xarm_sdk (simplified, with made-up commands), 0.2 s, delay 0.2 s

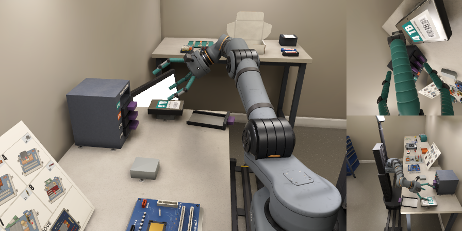R 466 -605 145, 82 10 -57, -57 -3 -82, 128. Base. Camera 269 511 592, 13 -88 -45, -99 -14 -1
arm.set_servo_cartesian([466.4, -605.0, 144.8, -124.7, 2.0, -84.1])
arm.set_gripper_position(847)
base.move(0.0, 0.0, 0.0)

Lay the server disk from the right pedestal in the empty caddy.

arm.set_servo_cartesian([466.1, -629.4, 125.2, -128.8, -0.7, -88.7])
